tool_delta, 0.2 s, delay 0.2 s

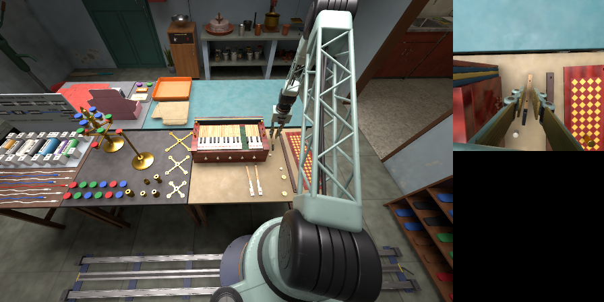R 356 945 833, 0 100 0, 99 0 -14, 22. Base. Camera 1000, 0 81 59, 100 0 0

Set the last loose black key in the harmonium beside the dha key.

R500499510500500500500 B500500500
